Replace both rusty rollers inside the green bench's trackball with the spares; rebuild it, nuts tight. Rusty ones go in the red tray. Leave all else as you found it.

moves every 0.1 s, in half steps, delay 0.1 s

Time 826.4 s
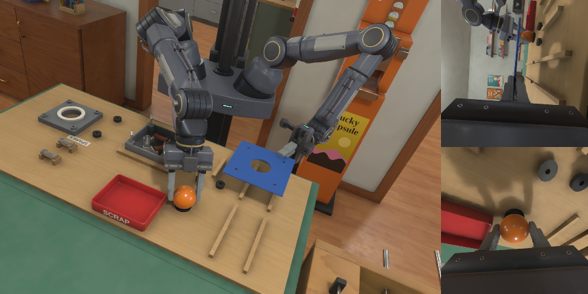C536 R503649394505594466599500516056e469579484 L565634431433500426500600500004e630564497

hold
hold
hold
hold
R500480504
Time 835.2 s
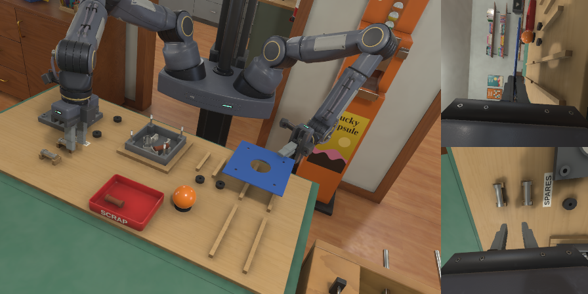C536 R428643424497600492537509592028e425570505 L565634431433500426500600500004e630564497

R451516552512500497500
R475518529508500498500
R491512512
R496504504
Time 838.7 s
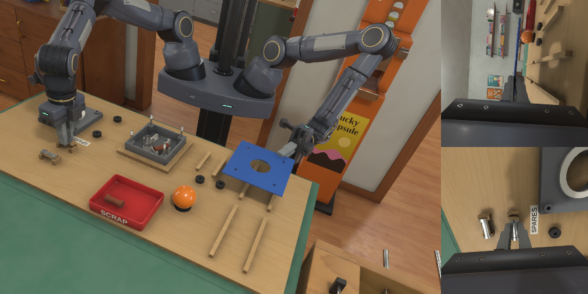C536 R420648435500600500537500593013e417572511 L565634431433500426500600500004e630564497

R569434523498500496500
R589452528498500494500
R604468533498500494500
R612482538498502492500e511470513
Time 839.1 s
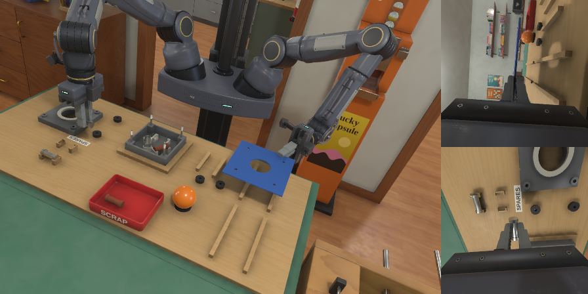C536 R434635439503600498537501593013e420561516 L565634431433500426500600500004e630564497

R614492538498500492500e512478507
R614500538498500492500e516482501
R610510536496500492500e518488493
R604518535496500492500e519494487
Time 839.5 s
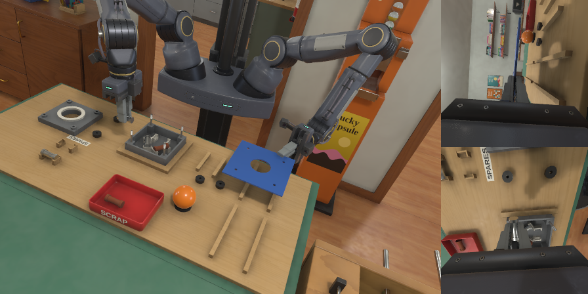C536 R459633447508600497537500593013e423555518 L565634431433500426500600500004e630564497

R591530531498500494500e517502479
R573544526498500496500
R543546516
R518540507500500498500
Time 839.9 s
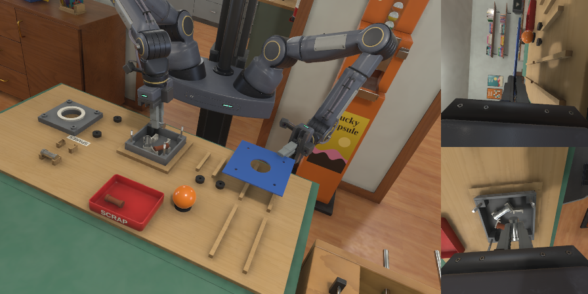C536 R479640453512599495538500593013e427554514 L565634431433500426500600500004e630564497

R502522502500500498500
hold
hold
hold
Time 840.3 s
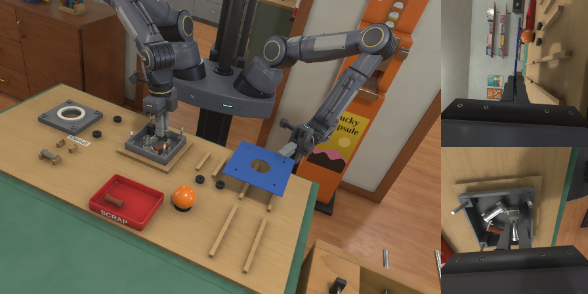C536 R482645454513599495537500593013e428556512 L565634431433500426500600500004e630564497

R498506502
R496512502
R498516504
R498514504
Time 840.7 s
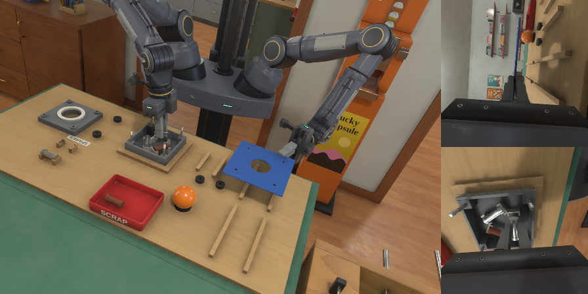C536 R481647454513599495537500593013e427557512 L565634431433500426500600500004e630564497

R500510502
R498506502
R496504504
R492502506
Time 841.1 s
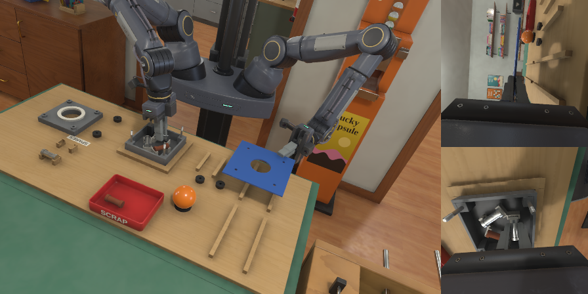C536 R481650454513599495537500593013e427558511 L565634431433500426500600500004e630564497

R494502504502500506500
R496504502505500514500
R496504502507500518500
R498504502507500516500
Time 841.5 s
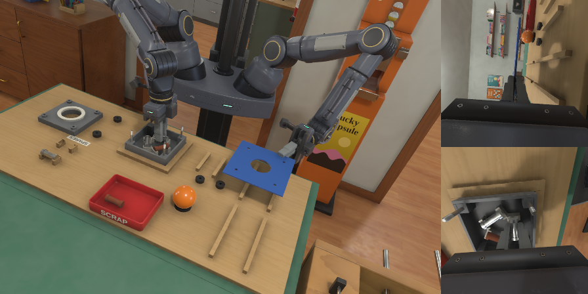C536 R481651454506600497537500593013e429558509 L565634431433500426500600500004e630564497

R498502504503500510500
hold
hold
R498500504502500500513
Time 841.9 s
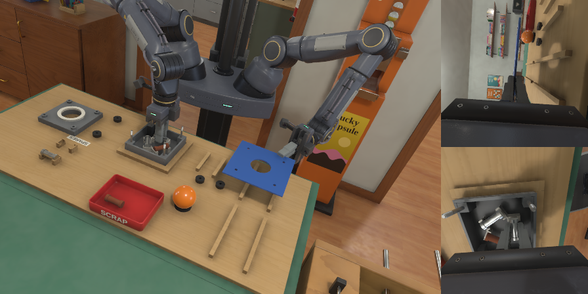C536 R481651454500600499537501593013e433557507 L565634431433500426500600500004e630564497

hold
hold
hold
hold
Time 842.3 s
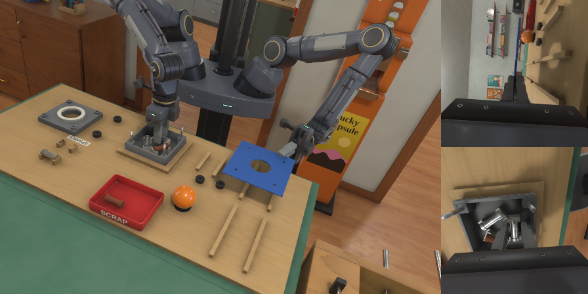C536 R481651454500600500537500593026e433558506 L565634431433500426500600500004e630564497

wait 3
R498480502
R498464502
R500460500498498500500
R500464498500492500500
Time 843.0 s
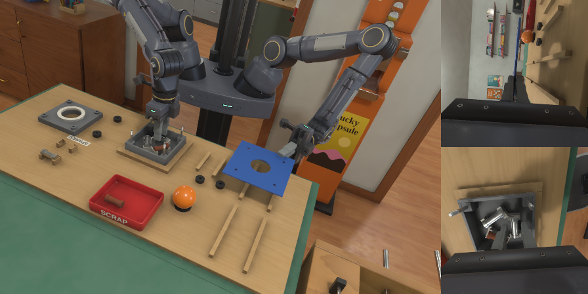C536 R480648454500600500537500593026e433556508 L565634431433500426500600500004e630564497

R501474490500470500500e496508498
R503488482500446500500e495524486
R503498474500426500500e497532478
R505500470500414500503e499534476
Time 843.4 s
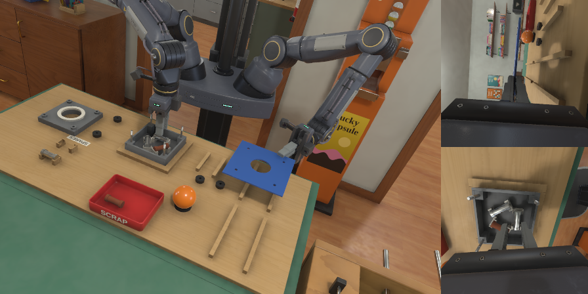C536 R481642452500600500516500599026e433557508 L565634431433500426500600500004e630564497

R505500470498412500500e501534476
R503502472498418500500e503532478
R501506480500440500500e505526482
R503506488500462500500e505518486
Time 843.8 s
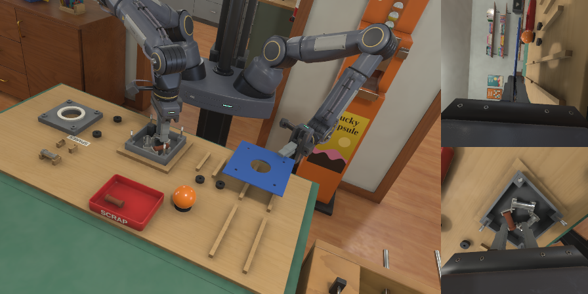C536 R482643445500600500453500588029e433564503 L565634431433500426500600500004e630564497

R500504496e502510492
R500502502498496500500e500504498
hold
R500498502500500500500
